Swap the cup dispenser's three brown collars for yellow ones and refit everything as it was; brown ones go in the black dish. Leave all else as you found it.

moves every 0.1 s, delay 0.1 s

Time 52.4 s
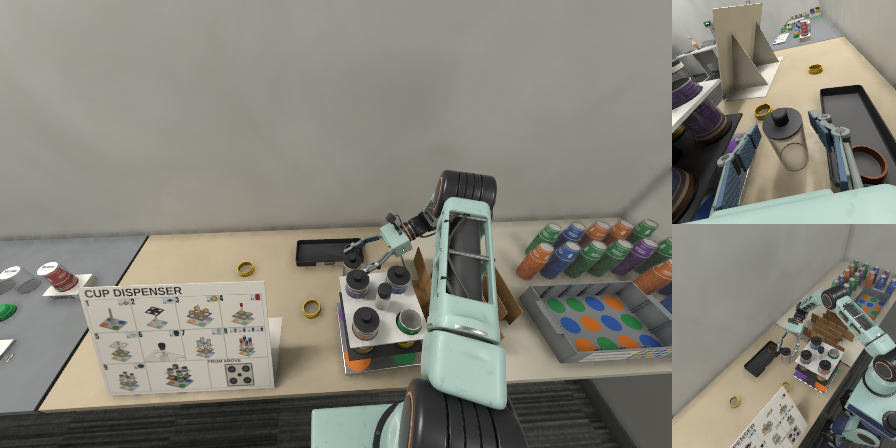C544 R515668381414542472470500595082e558572344

hold
hold
R500499500500500499471
hold
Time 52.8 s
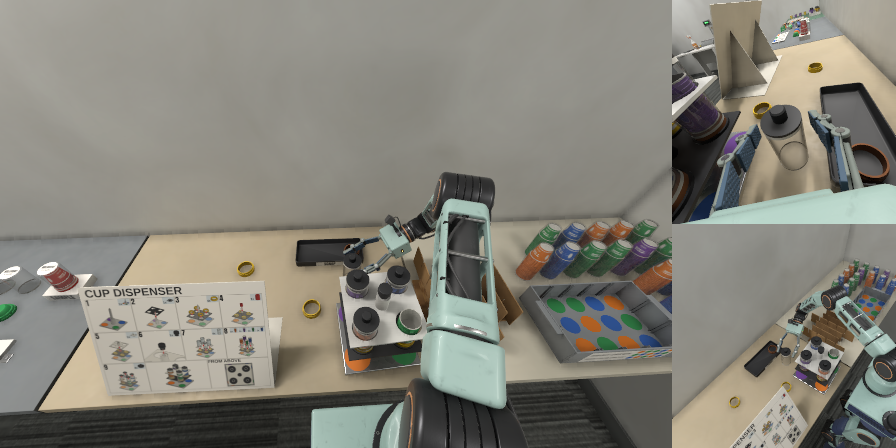C544 R515669381414542473470500595082e558574345

R500500500500500500500
hold
hold
hold
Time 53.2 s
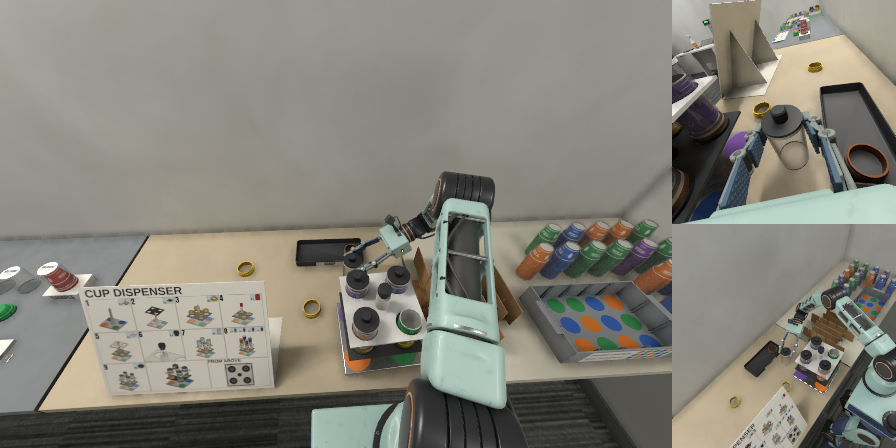C544 R515669381414543473470500595058e558573345

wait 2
R500490500
R501479500e496483497
R501465499e496472494
R501455497500500500500e496463490
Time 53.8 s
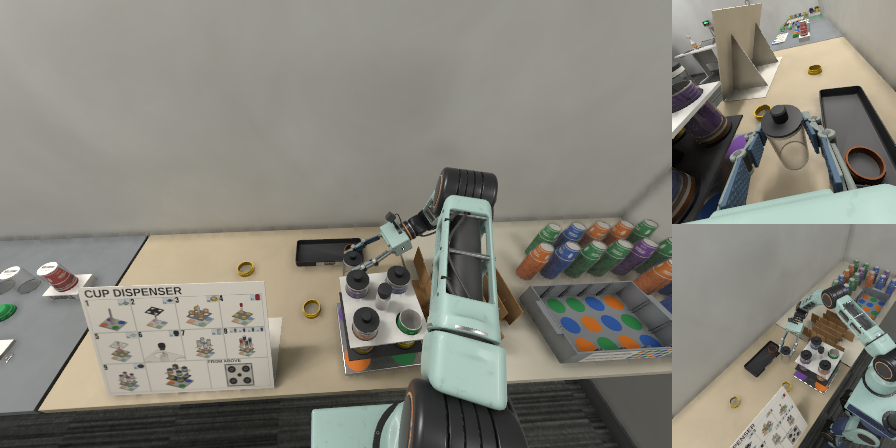C544 R515665381414543473470500595058e557570344

R504450495500501500500
R505448493
R508448490500501500500
R510450487
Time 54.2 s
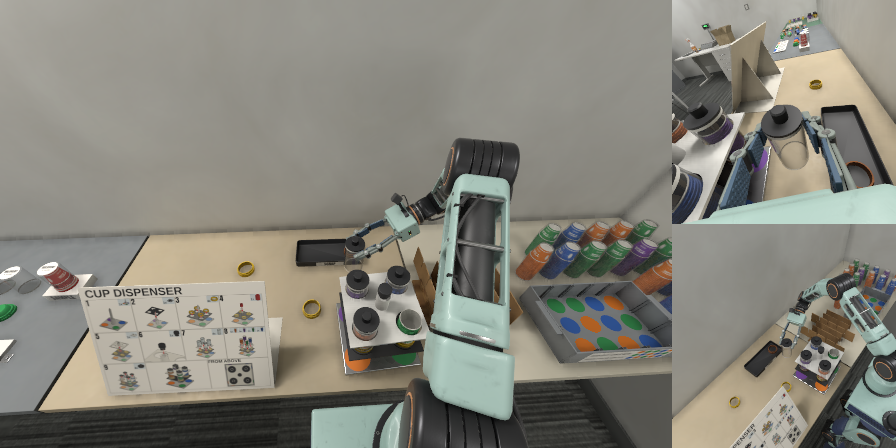C544 R516644379413543474471500596058e556552338

R511452484499501500500
R513454482499501500500
R515455478500501500500
R517458475500501500500
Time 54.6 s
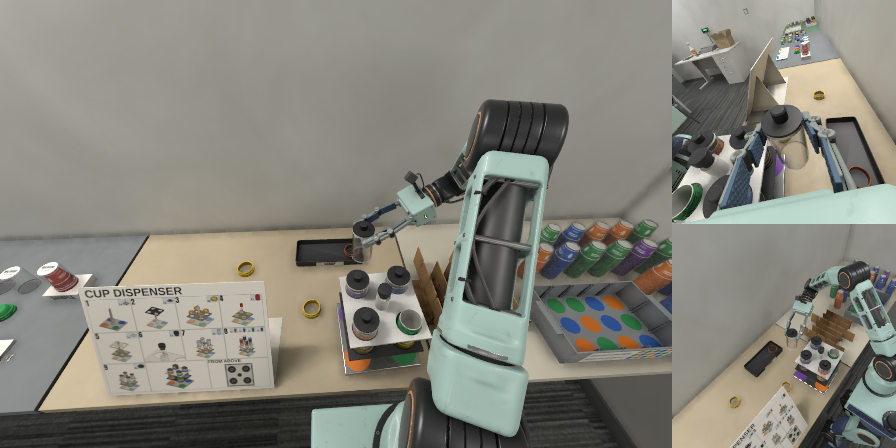C544 R521623372413544476474500596058e556535327

R519461471500501500500
R520464468500501499500
R521468464500501499500
R522474461500501499500
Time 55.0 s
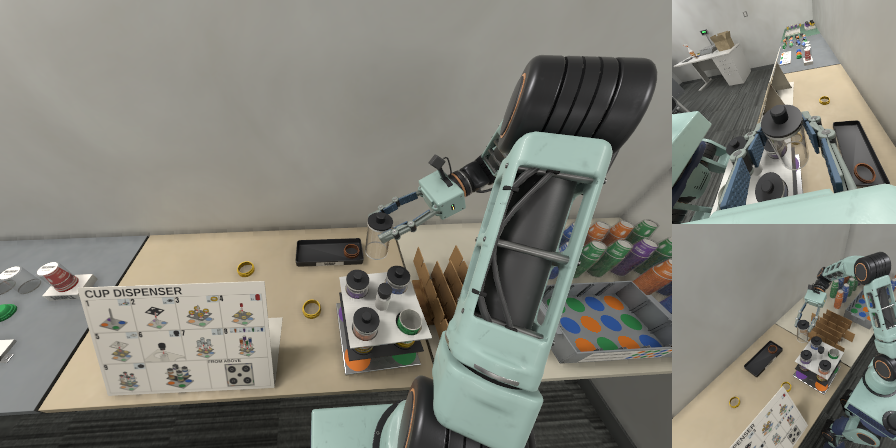C544 R529606360413545479476499597058e555522313

R523482458499501499500
R522489455499501499500
R521500454500502499500
R519511455500502500500
